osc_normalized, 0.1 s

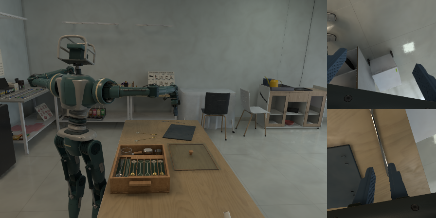R 532 -538 1049, 3 -14 -99, 96 30 -1, 22. L 368 379 1164, 23 -11 -97, 97 1 23, 110. Base. Camera -1190 -1266 1577, 87 43 -25, 45 -89 2

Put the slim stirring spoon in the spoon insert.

[-0.011, 0.054, -0.088, 0.055, 0.012, 0.017, 0.60, 0.000, 0.000, 0.000, 0.000, 0.000, 0.000, -0.99, 0.000, 0.000, 0.000]
